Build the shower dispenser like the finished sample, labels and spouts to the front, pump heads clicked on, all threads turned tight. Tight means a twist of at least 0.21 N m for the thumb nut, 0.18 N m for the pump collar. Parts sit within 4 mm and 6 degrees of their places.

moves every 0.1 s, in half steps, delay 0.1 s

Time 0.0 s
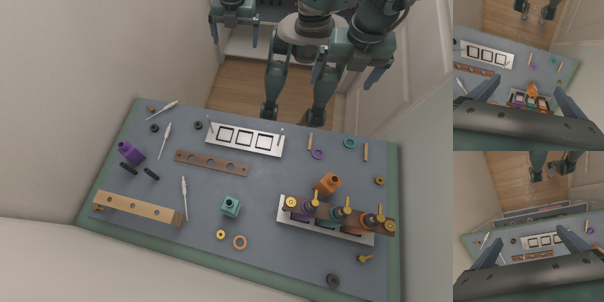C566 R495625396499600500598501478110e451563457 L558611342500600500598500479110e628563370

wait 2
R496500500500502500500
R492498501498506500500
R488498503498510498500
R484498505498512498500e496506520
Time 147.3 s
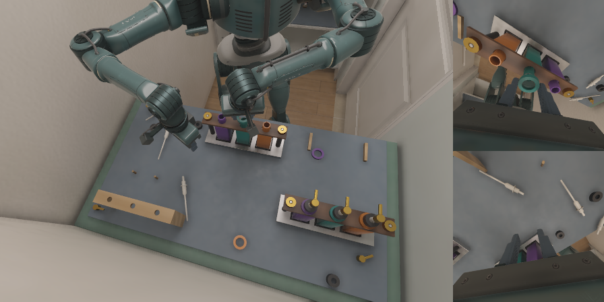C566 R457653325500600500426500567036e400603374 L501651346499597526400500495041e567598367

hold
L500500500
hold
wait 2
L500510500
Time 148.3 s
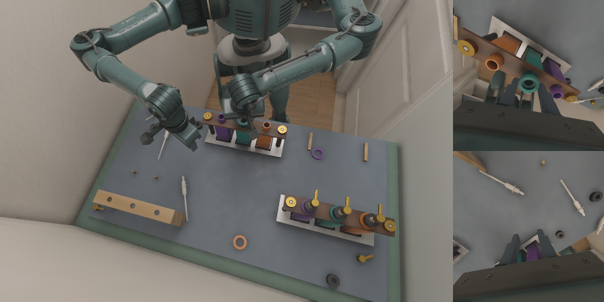C566 R457653325500600500426500567036e400603374 L501655346499597526400500495041e568600366

L500518500e500502500
L500518500
L500516500
hold
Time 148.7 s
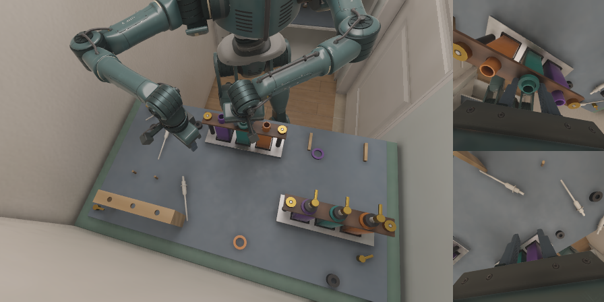C566 R457653325500600500426500567036e400603374 L501659346499597526400500495041e568602366

hold
L500502500500500500510
hold
hold
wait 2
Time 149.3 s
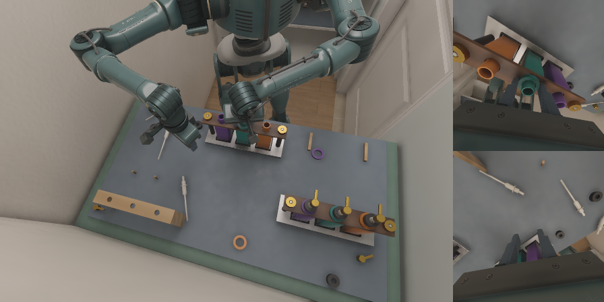C566 R457653325500600500426500567036e400603374 L501659346499597526400500495045e568602366

hold
hold
hold
hold
R501500484 L500478502
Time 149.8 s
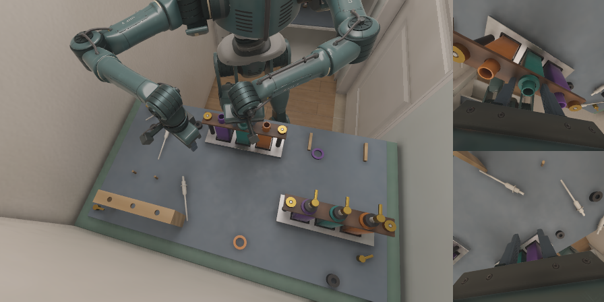C566 R457653325500600500426500567036e400603374 L501659346499597525400500495051e568602366

R505500466 L504456500
R508500450 L527448492500492500500
R510500443 L553452484500486500505
R510500449e530490472 L582472474500482500500e574480506
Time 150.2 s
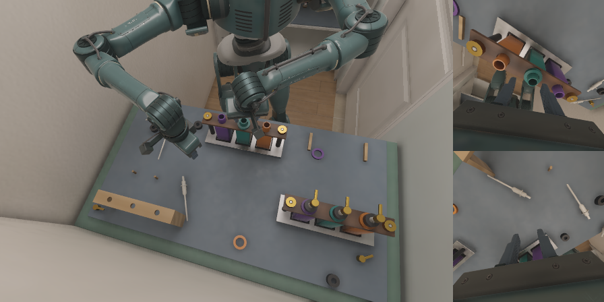C566 R458654315500600500426500567036e405603368 L507649345498597525400500490052e574597366

R507498464 L603496470500480500500e588492509
R503498482 L613508469500480500500e591502513
R500500494 L613510467500480500500e583504516
L611508466502480500500e579506522
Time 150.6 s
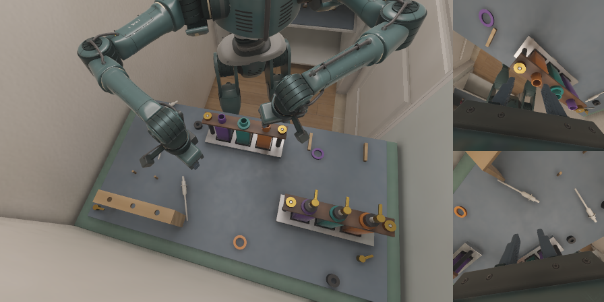C566 R459653310500600500426500567036e409601366 L531649338494597524403500475056e593596370

L611510468502480498500e572508526
L613518469500480498500e564508525
L607528468500480500500
L594550471500480500500
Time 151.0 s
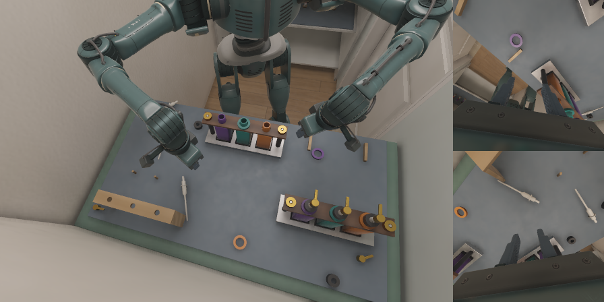C566 R459653310500600500426500567036e408601366 L555653331490597524408500460056e608599376

L578576476500480498500
L551594484500482498500
L527598492498486500500e510544503
L508582499498490500500e502532500
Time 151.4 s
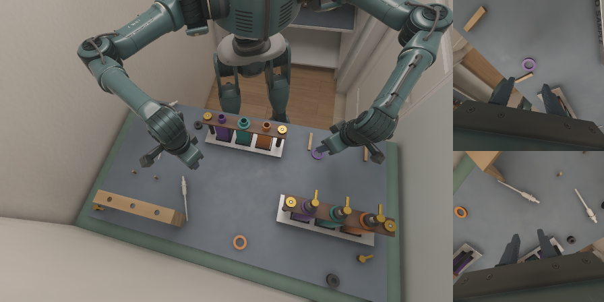C566 R459653310500600500426500567036e408601366 L568673327487597522415500448056e614609378

L500554504
L496528504
hold
hold
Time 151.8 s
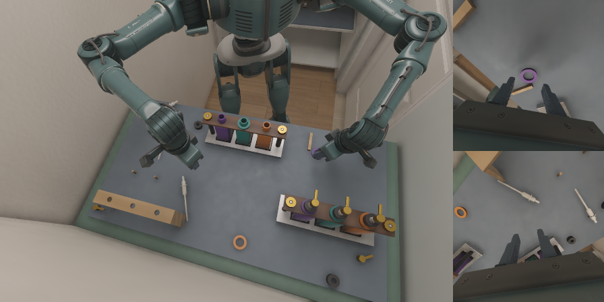C566 R459653310500600500426500567036e408601366 L567680328487597522416500446056e613612378

L500498500
hold
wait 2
L498514504
L495530508
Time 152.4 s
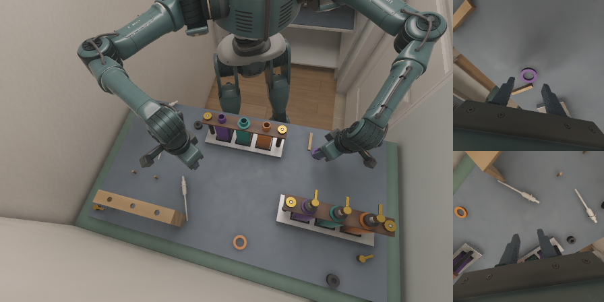C566 R459653310500600500426500567036e408601366 L567681328487597521416500446056e614612378

L495540510
L495540508
L495532508
L498522506
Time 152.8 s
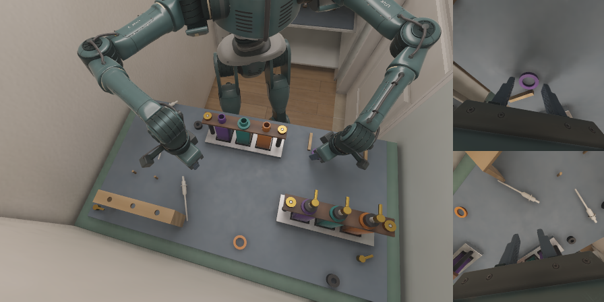C566 R459653310500600500426500567036e408601366 L566689330487597522416500446056e613617378

hold
L500504500
L500500498500500500481
hold
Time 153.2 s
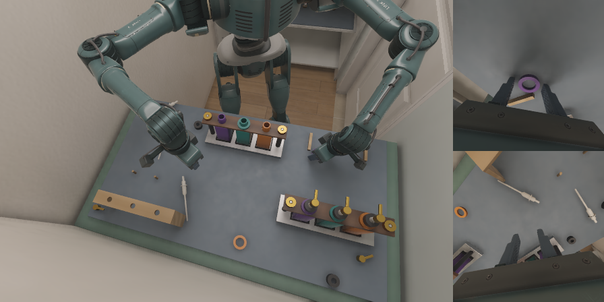C566 R459653310500600500426500567036e408601366 L566691330487597522416500446051e613618378

hold
hold
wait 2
L500478500500500500497
L500452500500500500497e506470500
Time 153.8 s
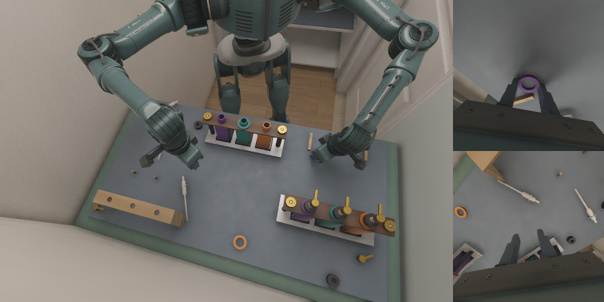C566 R459653310500600500426500567036e408601366 L566690330487597522416501446040e613617378

L498422500500500500497e508456503
L494402502500500500497e510452503
L484394505500500500497e504452502
L467398510502500500497e492452497
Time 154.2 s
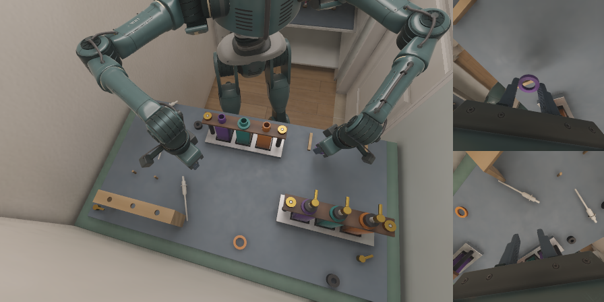C566 R459654310500600500426500567036e408601366 L565672330487597521416500446040e615607379

L447406512502500500497e479454490
L428420519502500500497e469462486
L410438523500500500497e459470481
L402458527500500500497e450472478
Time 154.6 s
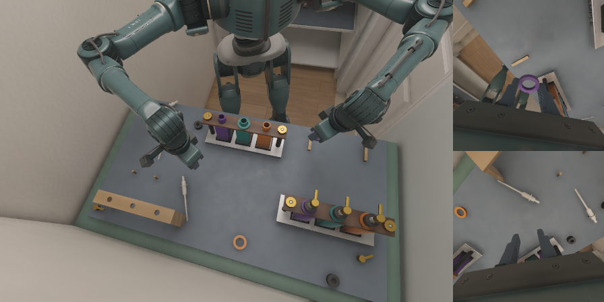C566 R459653310500600500426500567036e408601366 L552652334486597522416500446040e609598376

L396476526500500500497
L392486526500500500497
L392490528500500500497
L389492530500500500497e423488480
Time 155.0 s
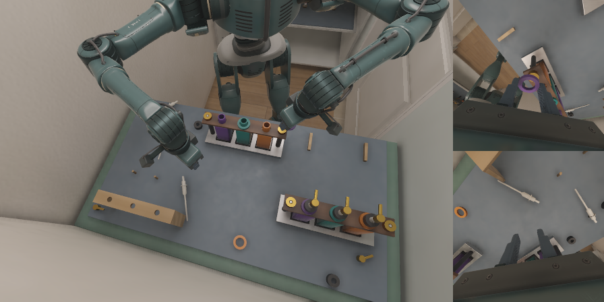C566 R459653310500600500426500567036e408601366 L528647339487597521416501446040e594595370

L390492528500500502497e419488484
L394492526500500502497e419494488
L392490528e412498491
L394492528500500500497e406498497
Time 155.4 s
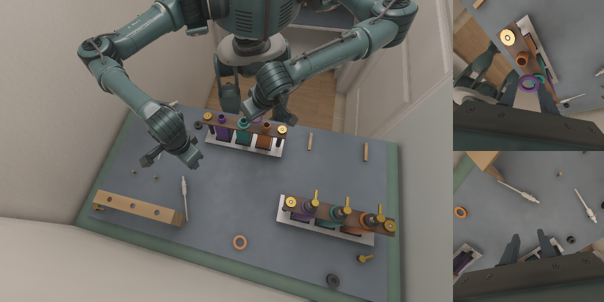C566 R459653310500600500426500567036e408601366 L504645345487597522416501446040e575593367

L398500526500500500497e409502503
L408510523500500502497e421504508
L447526512500500502497
L484534503
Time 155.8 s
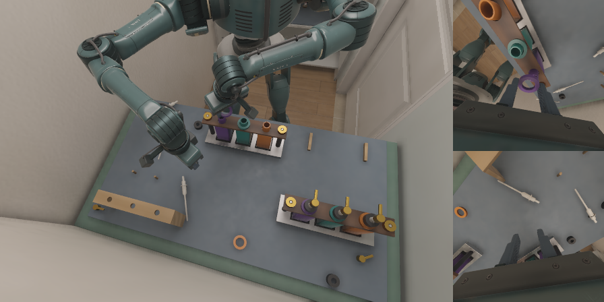C566 R459653310500600500426500567036e408601366 L483646351487597522415501447040e558594368

L500524500
hold
hold
hold
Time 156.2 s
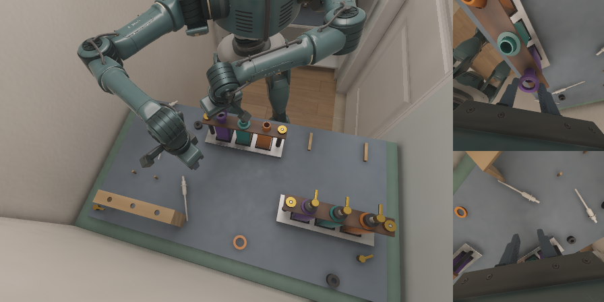C566 R459653310500600500426500567036e408601366 L482651351486597522416500446040e558596368

hold
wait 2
L500512498
L500522498500500500497
L500522500500500500497
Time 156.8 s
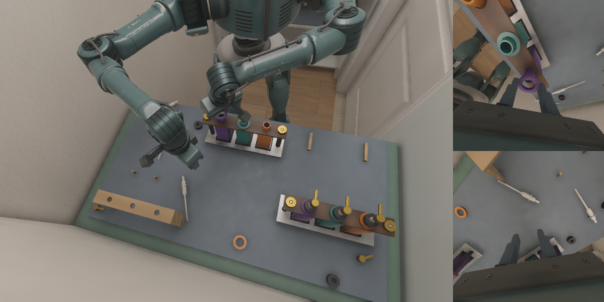C566 R459653310500600500426500567036e408601366 L482652350486597522416500446040e558597368

L500522500500500500497
L500522500500500500497
L500520500500500500497
L500518500500500500497
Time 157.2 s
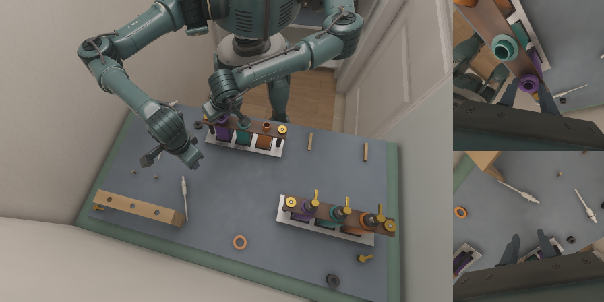C566 R459653310500600500426500567036e408601366 L482657350486597522416500446040e558600367

L500514500500500500497
L500508500500500500497
L500502500500500500497
L500502500500500500497
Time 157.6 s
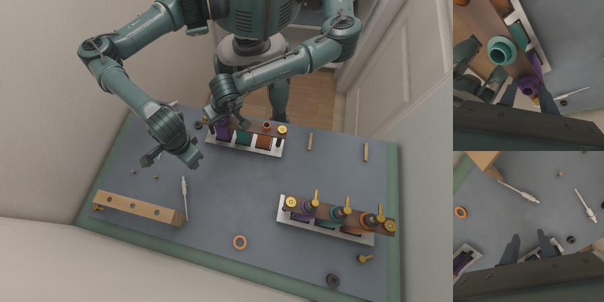C566 R459653310500600500426500567036e408601366 L482659350486597522416500446040e558601367

hold
L500502500500500500510
hold
hold
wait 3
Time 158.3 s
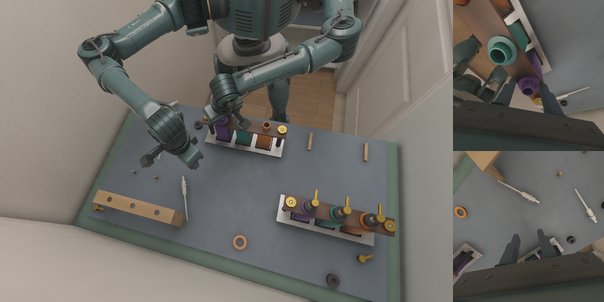C566 R459653310500600500426500567036e408601366 L482659350486597522416500446050e559601367

R522500496 L500480500
R549500492 L502458500498500498500e502470504
R577500488 L518440499494500496500e514454505
R599500486 L540432501488500493500e534448505
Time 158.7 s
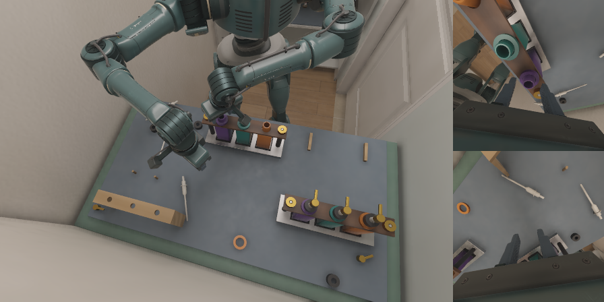C566 R469653309500600500426500567036e415601361 L484651350488597520416500446050e560596368

R612500483 L570440501485500491500e562444507
R612500483 L594454503483500489500e581444510
R608500482 L602462504483500489500
R602498484 L598466506483500489500
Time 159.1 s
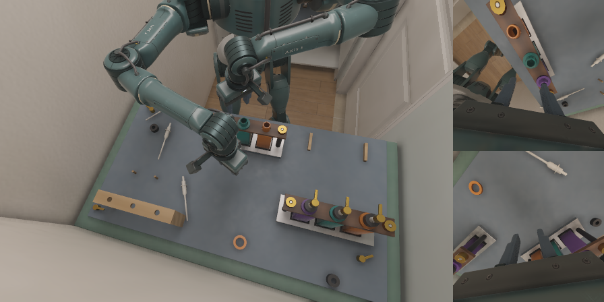C566 R494653305500600500426500567036e435600351 L502640351495600507416500446050e576584370

R579500488 L574474504487500491500
R551500492 L548482502492500493500
R522500496 L522492500496500496500
R506500498 L506498500
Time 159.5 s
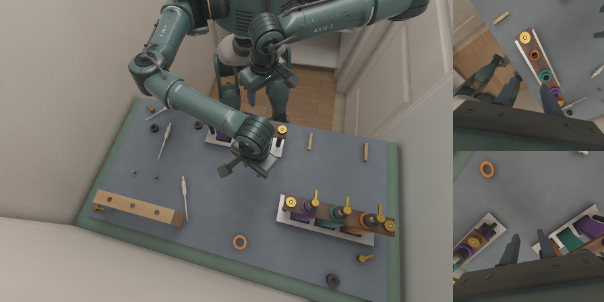C566 R506653303500600500426500567036e446600348 L514636352500600499416500446050e586580373

hold
hold
B500501498
B500502492
B500504482
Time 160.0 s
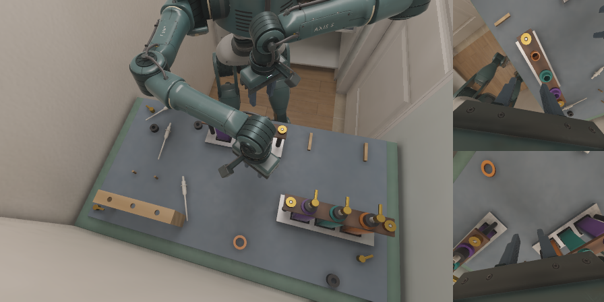C566 R506653303501600500426500567036e446600349 L514636352500600499416500446050e585580372

B499506472
B499508464
B499509456
B499511448
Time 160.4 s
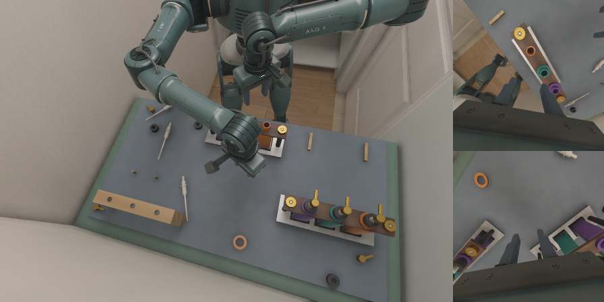C566 R495653305501600500433500574036e439600358 L508636353500600499411500455050e580580366

B499513441
B499514435
B500514431
B500516426
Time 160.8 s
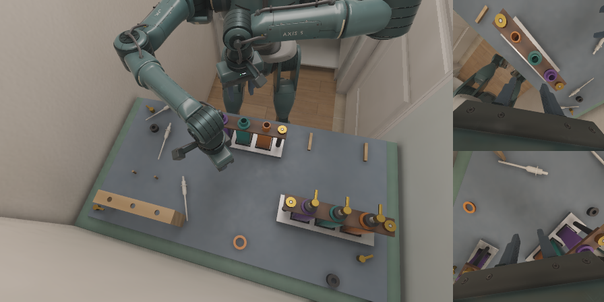C566 R475653312501600500448500585036e429600375 L496636357500600499404500472050e569580355

B499517423
R502500500 B499517422
B499517421
B499517421
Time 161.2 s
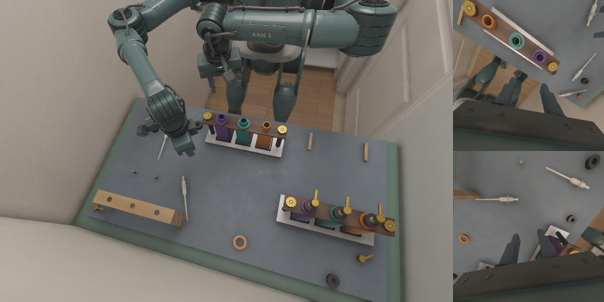C566 R451653326501600500469501595036e422600398 L483636365500600499400500496050e553580346

B499516422
B500516425
B500515428
B499514434
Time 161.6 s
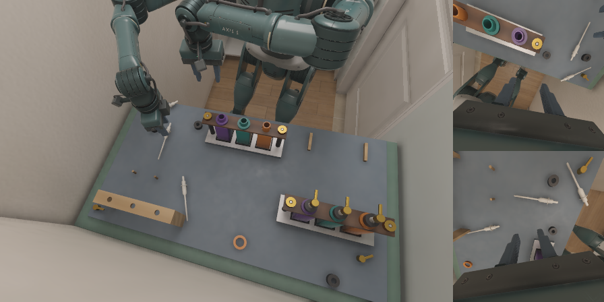C566 R432653345500600499493501600036e420600422 L471636375500600499402500519050e535580340

B499513440
B499512445
B499510453
B499508460
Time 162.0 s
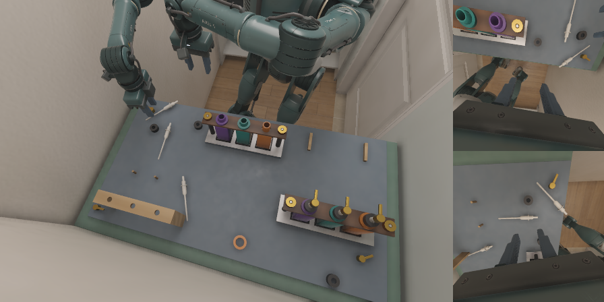C566 R420653363500600499511501599036e423600440 L465636385500600499407500537050e522580339

B500506469
B500505478
B500503487
hold
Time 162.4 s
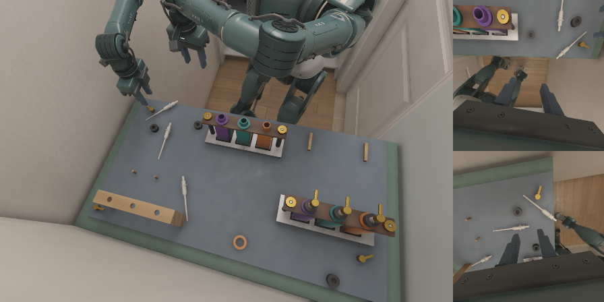C566 R416653372500600499520501598036e424600447 L462636390500600499411500545050e516580339

hold
hold
hold
hold
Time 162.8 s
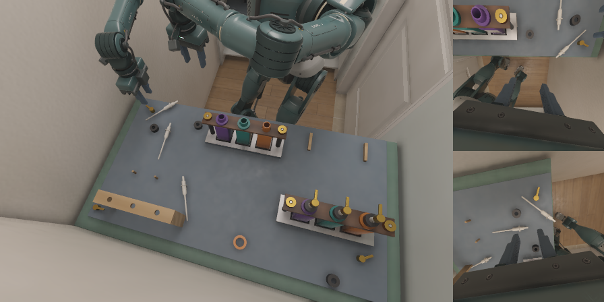C566 R416653372500600500520500598036e424600447 L462636390500600499411500545050e516580339

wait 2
L506506476498498500506
L512514449498494502500
L518522419496490502500
L524528396494488502500e556512444
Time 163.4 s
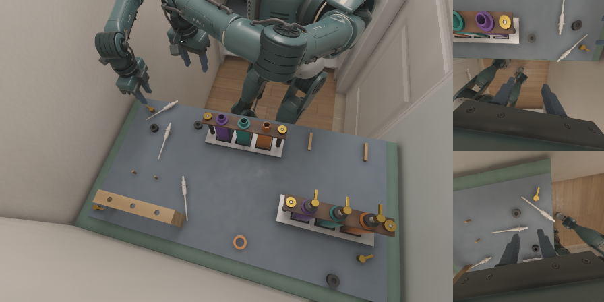C566 R416653372500600499520500598036e424600447 L464638383499600498409500542056e522582333

L527532388494488504500e564512445
L527532388494488504500e566518449
L525532386494488502500e566518455
L525530384494488502500
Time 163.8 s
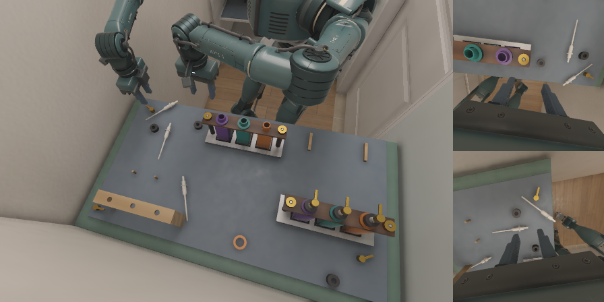C566 R416654372500600500520500598036e424600447 L470645358497600493406500533056e536585321

L527530384494488502500
L527532386494486502500
L527532386492486501500e552518478
L527532384492488501500e550516482
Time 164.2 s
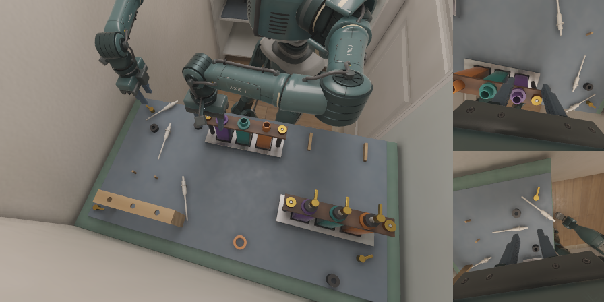C566 R416653372500600499520500598036e424600447 L476652332497599489403500524056e550590314

L527530386494488502500e541520485
L527532386494486502500e539522487
L527532384492486501500e531520490
L527530386492488501500e525522492
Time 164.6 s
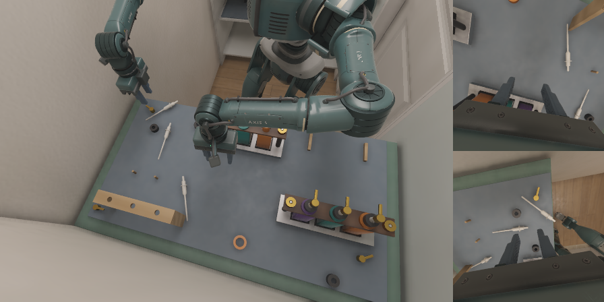C566 R416653372500600499520500598036e424600447 L483659307498599484401500514056e558595312

L527530384492488501500e517522493
L527532386494488502500e508522495
L527532386494488500500e500520498
L527532388492488499500e488520499
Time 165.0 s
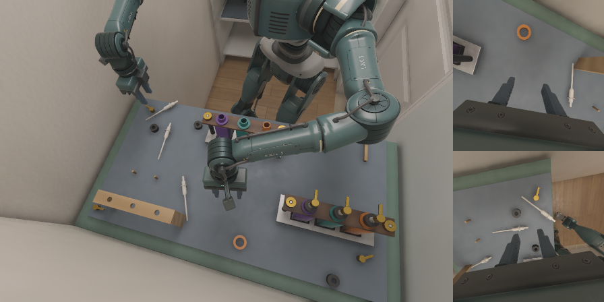C566 R416653372500600499520500598036e424600447 L489666281499598479400500505056e561600311

L524538394492486501500
L521544407492488501500
L510548443
L502544478498498500500
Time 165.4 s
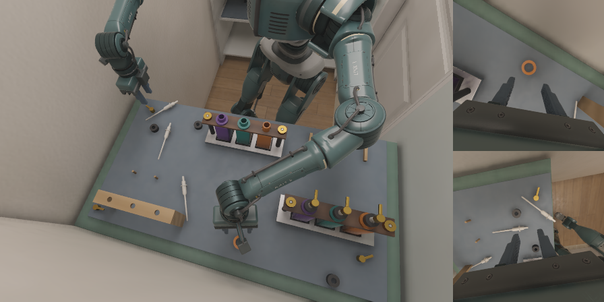C566 R416653372500600500520500598036e424600447 L495675259501597475400500496056e556607311

L496526496
hold
hold
hold
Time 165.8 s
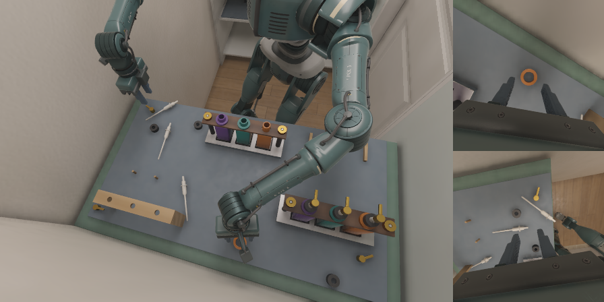C566 R416653372500600500520500598036e424600447 L495680258502597474400500495056e555608311

hold
L498516496
L499532492
L499540490
L499540490
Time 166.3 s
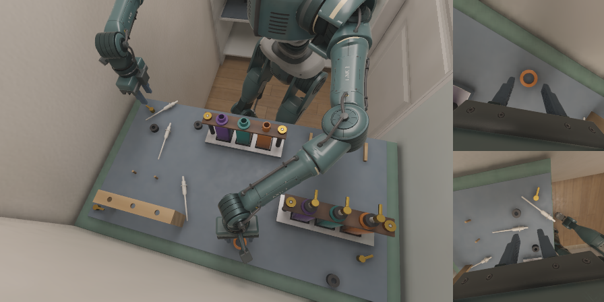C566 R416653372500600500520500598036e424600447 L495684257502597474400501495056e553612311

L499532492
L498522494
L500512496
hold
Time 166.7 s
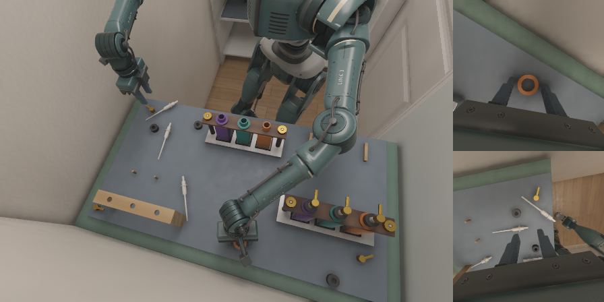C566 R416653372500600500520500598036e424600447 L494691255502597474400501495056e550615312

hold
L500500500500500500481
hold
hold
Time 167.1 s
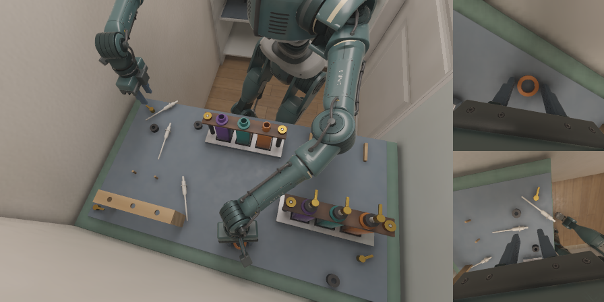C566 R416653372500600500520500598036e424600447 L494691255502597474400500495046e550615312

hold
hold
hold
L500478500500498500500
L502454506500496500500e514468495
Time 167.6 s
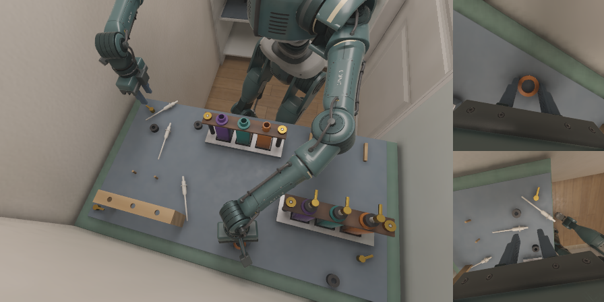C566 R416653372500600500520500598036e424600447 L494689255502597474400500495040e551615312

L510440533500488500500e539452489
L519438564500480500500e557446490
L528442584500476500500
L531452597502476498500
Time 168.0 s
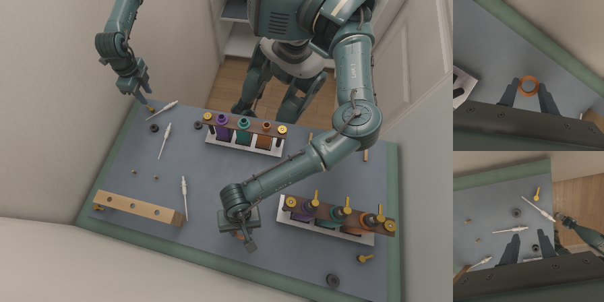C566 R416654372500600500520500598036e424600447 L498676267504596474402499482040e562604310

L528456600502474498500
L528456602500474500500
L530456603500474500500
L530456601502474498500e528474504
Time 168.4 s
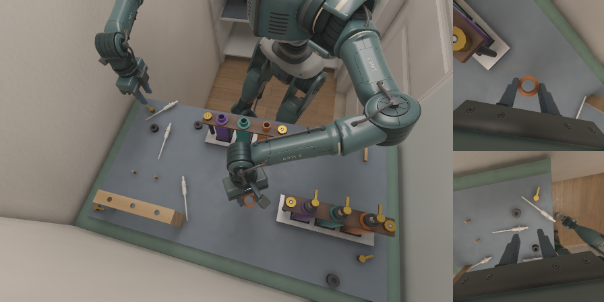C566 R416653372500600500520500598036e424600447 L504666289509596475407499464040e572599310

L528456600502474498500e518472505
L528454602502474498500
L530456603502476498500
L530456603502476500500
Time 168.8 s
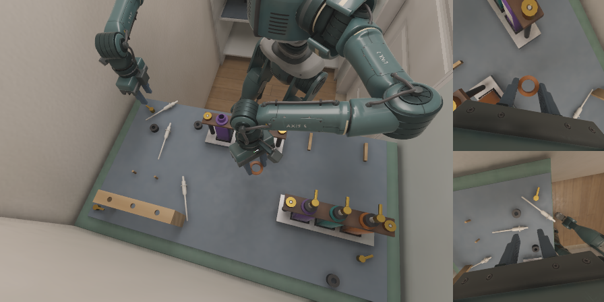C566 R416653372500600500520500598036e424600447 L510656312514596477415499447040e576594311

L528456602502474500500
L528456600502474498500e490472505
L527464598502474498500e481468507
L525478590500476500500
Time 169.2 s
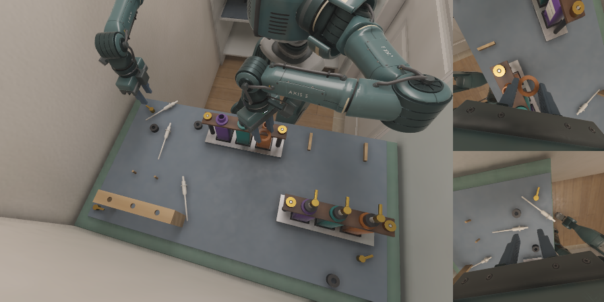C566 R416653372500600500520500598036e424600447 L517647334517597480427499432040e574588312

L516506555500484500500
L504530520502492498500
L500526504
hold
